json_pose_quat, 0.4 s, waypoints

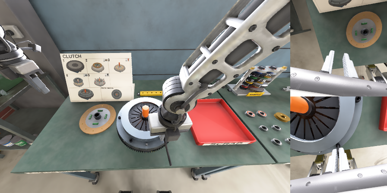R 264 -67 143, 0 0 -100, 12 -99 0, 5. L 419 420 232, 0 0 -100, -34 -94 0, 24. Base. Head 0 45. Camera 121 0 490, 71 0 -71, 0 -100 0
{"right": {"position": [0.264, -0.067, 0.143], "rotation": [0.000, 0.998, 0.059, 0.001], "gripper": 0.005}, "left": {"position": [0.419, 0.420, 0.232], "rotation": [0.002, 0.985, -0.174, -0.002], "gripper": 0.024}, "base": [0.000, 0.000, 0.000], "head": [0.001, 0.786]}

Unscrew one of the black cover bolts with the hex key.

{"right": {"position": [0.264, -0.069, 0.141], "rotation": [0.000, 0.988, 0.152, -0.003], "gripper": 0.000}, "left": {"position": [0.419, 0.419, 0.233]}}
